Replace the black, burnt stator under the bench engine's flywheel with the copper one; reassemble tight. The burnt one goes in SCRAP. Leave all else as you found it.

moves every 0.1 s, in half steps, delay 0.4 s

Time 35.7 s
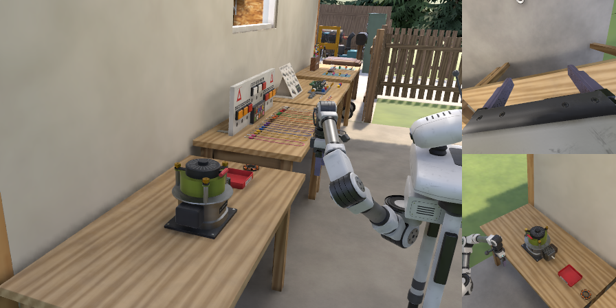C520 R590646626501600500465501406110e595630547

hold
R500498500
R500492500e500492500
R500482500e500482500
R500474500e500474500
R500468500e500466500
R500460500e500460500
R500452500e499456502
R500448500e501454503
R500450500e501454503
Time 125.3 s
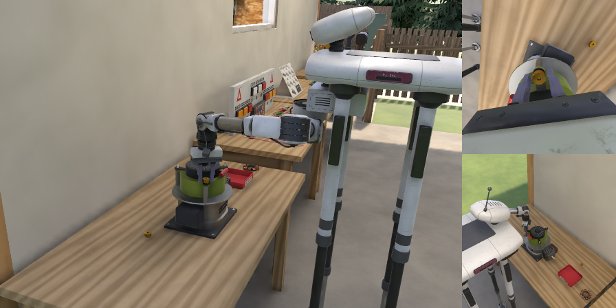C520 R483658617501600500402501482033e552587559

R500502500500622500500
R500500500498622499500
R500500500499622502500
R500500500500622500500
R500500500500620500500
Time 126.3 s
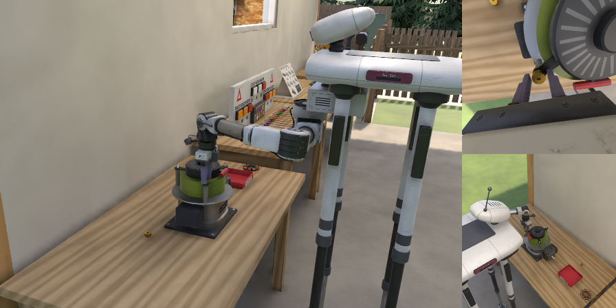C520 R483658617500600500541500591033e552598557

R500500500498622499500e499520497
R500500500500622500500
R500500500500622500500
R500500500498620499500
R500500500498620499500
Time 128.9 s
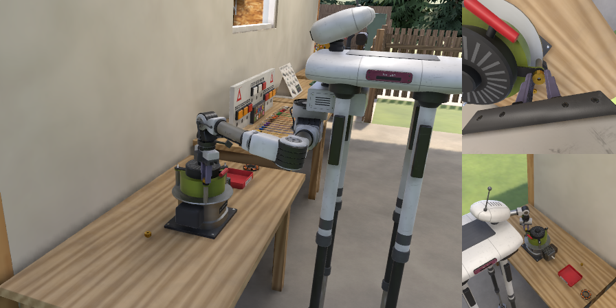C520 R483658617500600500559499419023e551605557

R500500500501378503500
R500500500501378503500
R500500500501378503500
R500500500499380502500
R500500500499380502500e504486499
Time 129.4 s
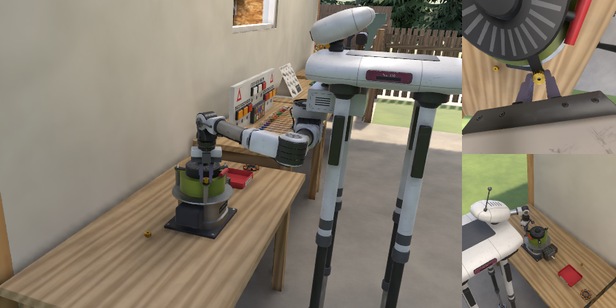C520 R483658617501600500599499516023e551603557

R500500500499378502500
R502500501500378500500
R502500501500378500500
R502500501499378502500e504484501
R502502501499378502500
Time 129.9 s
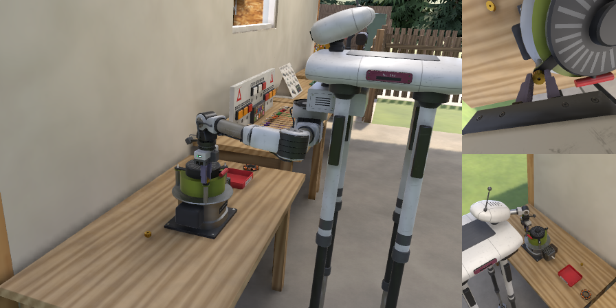C520 R482658617500600500530500595023e552598557

R502502501502378501500
R502502501502378501500
R502502501502378501500
R501502503500382500500e501478504
R501502503500394500500
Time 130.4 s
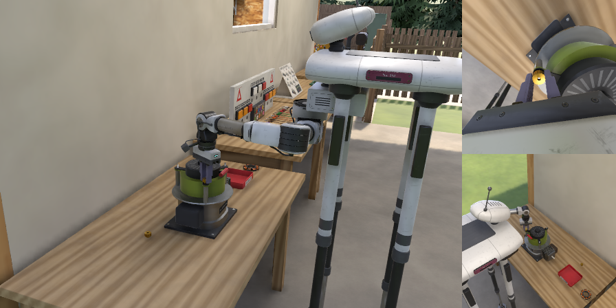C520 R482658617500600500428500569023e552593558

R501502503500412500510
R501502503500448500500
hold
R500502500500498500500
hold
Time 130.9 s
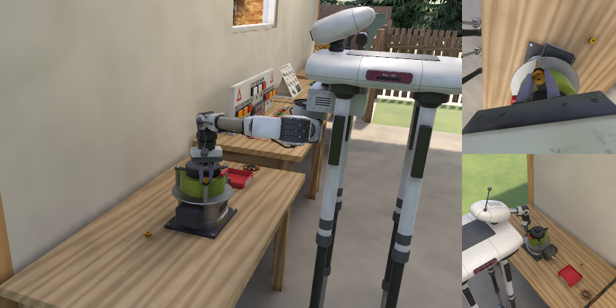C520 R483657617501600500404500473023e552587559

R500500500
R500500500499506502500
R500500500500534500500
R500500500500568500500
R500500500500596500500e501530492
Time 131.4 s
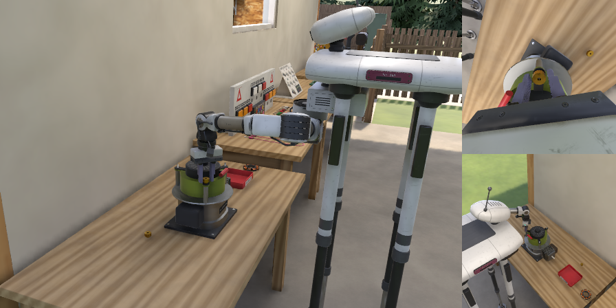C520 R483658617501600500409501459033e552585560

R500500500500614500500
R500500500500620500500
R500500500500622500500
R500500500498622499500
R500500500498622499500
